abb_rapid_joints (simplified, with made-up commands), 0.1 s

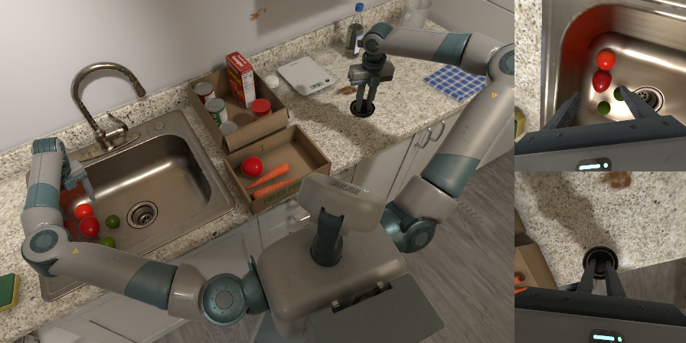R joints -25 132 30 105 126 -79 46, 525 -395 277, 0 0 -100, -26 -97 0, 22. L joints 111 59 -113 66 -88 98 -144, 615 642 150, -12 17 -98, 53 -82 -21, 96. Torso joints 566. Base. Camera -182 187 1113, 57 -14 -81, -35 -93 -8
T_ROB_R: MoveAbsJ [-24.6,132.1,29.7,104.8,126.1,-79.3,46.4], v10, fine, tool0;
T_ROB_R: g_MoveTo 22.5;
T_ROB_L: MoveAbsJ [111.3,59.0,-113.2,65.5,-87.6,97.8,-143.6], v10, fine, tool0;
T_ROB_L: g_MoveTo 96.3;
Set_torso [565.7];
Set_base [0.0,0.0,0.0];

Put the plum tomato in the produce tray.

T_ROB_R: g_MoveTo 0.5;
T_ROB_L: MoveAbsJ [109.5,59.5,-113.2,66.4,-88.0,95.5,-142.9], v150, fine, tool0;
